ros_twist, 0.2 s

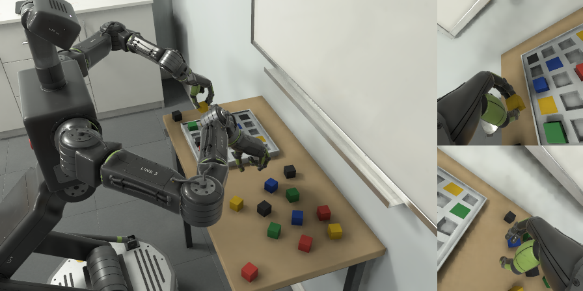R 498 -203 831, 0 0 -100, 98 -19 0, 37, tips 15 21 124, 24 73 126, 6 73 126, -10 40 66, -22 39 59. L 499 192 835, 0 0 -100, -98 -19 0, 25, tips 15 -26 124, 23 -66 125, 6 -66 125, -9 -41 58, -21 -40 52. Base. Camera 45 -1077 1669, 30 74 -61, 92 -40 -3

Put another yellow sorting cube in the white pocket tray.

right_twist: {linear: {x: 0.086, y: -0.215, z: 0.000}, angular: {x: 0.01, y: 0.00, z: -0.11}}
right_gripper: {position: 0.037}
right_thumb: {thumb_x: 0.000, thumb_y: 0.000, thumb_z: 0.000}
right_index: {index_x: 0.000, index_y: 0.000, index_z: 0.000}
right_middle: {middle_x: 0.000, middle_y: 0.000, middle_z: 0.000}
right_ring: {ring_x: 0.000, ring_y: 0.000, ring_z: 0.000}
right_little: {little_x: 0.000, little_y: 0.000, little_z: 0.000}
left_twist: {linear: {x: -0.052, y: -0.079, z: 0.030}, angular: {x: 0.00, y: -0.01, z: -0.19}}
left_gripper: {position: 0.010}
left_thumb: {thumb_x: 0.000, thumb_y: 0.000, thumb_z: 0.000}
left_index: {index_x: 0.000, index_y: 0.000, index_z: 0.000}
left_middle: {middle_x: 0.000, middle_y: 0.000, middle_z: 0.000}
left_ring: {ring_x: -0.005, ring_y: -0.004, ring_z: -0.003}
left_little: {little_x: -0.002, little_y: -0.005, little_z: -0.005}
cmd_vel: {linear: {x: 0.000, y: 0.000}, angular: {z: 0.00}}
